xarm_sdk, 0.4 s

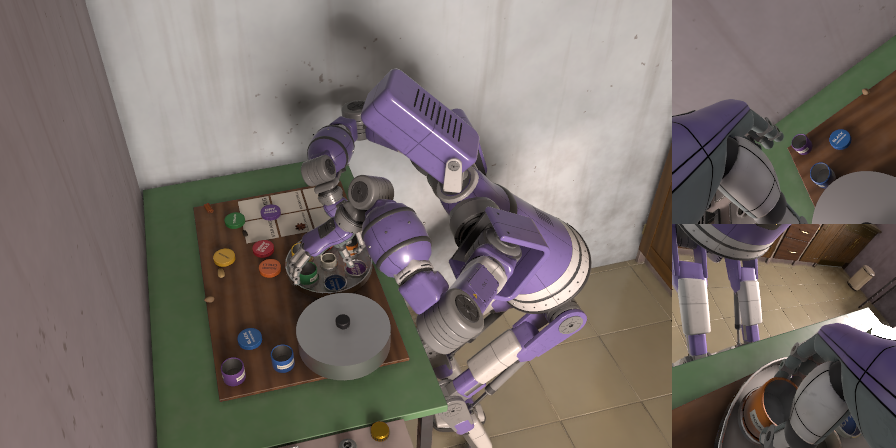R 339 -150 55, 5 -7 -100, -58 81 -9, 45, tips 15 14 124, 24 74 125, 6 75 125, -10 43 56. L 452 168 296, 0 0 -100, -100 0 0, 96, tips 15 12 123, 21 -106 124, 4 -106 125, -13 -107 122. Base. Camera 572 1262 1396, -10 -74 -67, -98 18 -5
right.set_servo_cartesian([338.6, -150.5, 54.6, -175.0, 0.1, -144.7])
right.set_gripper_position(399)
right.move_thumb(15.1, 14.4, 124.4)
right.move_index(24.4, 74.2, 125.3)
right.move_middle(6.0, 74.7, 125.4)
right.move_ring(-9.9, 42.9, 55.5)
left.set_servo_cartesian([452.2, 168.2, 295.7, 180.0, 0.0, -90.0])
left.set_gripper_position(850)
left.move_thumb(15.1, 12.0, 123.1)
left.move_index(21.1, -105.7, 124.2)
left.move_middle(4.0, -106.2, 125.3)
left.move_ring(-12.5, -106.9, 121.5)
base.move(0.0, 0.0, 0.0)

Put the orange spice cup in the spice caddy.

right.set_servo_cartesian([340.5, -152.6, 51.2, -180.0, 0.2, -144.6])
right.set_gripper_position(269)
right.move_thumb(16.1, 35.2, 120.4)
right.move_index(23.1, 64.6, 123.6)
right.move_middle(6.0, 65.1, 122.2)
right.move_ring(-9.8, 42.5, 55.9)
left.set_servo_cartesian([452.2, 168.3, 295.7, 180.0, 0.0, -90.0])
base.move(-0.1, -0.1, 0.0)
